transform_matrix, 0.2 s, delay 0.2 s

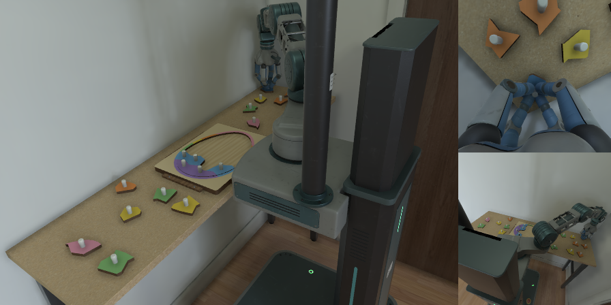R 480 -540 831, 0 0 -100, 98 20 0, 8, tips 0 -14 157, 15 0 157, 0 14 158, -13 0 157. Base. Camera -339 800 1454, 53 -67 -52, -81 -58 -8
matrix: -0.199 0.980 0.003 0.480 0.980 0.199 0.000 -0.540 0.000 0.004 -1.000 0.831; gripper: 0.008; thumb: 0.000 -0.014 0.157; index: 0.015 0.000 0.157; middle: 0.000 0.014 0.158; ring: -0.013 0.000 0.157
base: 0.000 0.000 0.000

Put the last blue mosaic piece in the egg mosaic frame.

matrix: -0.186 0.983 -0.001 0.477 0.983 0.186 0.001 -0.530 0.001 0.000 -1.000 0.862; gripper: 0.000; thumb: 0.000 -0.006 0.153; index: 0.004 0.000 0.151; middle: 0.000 0.001 0.151; ring: -0.001 0.000 0.151
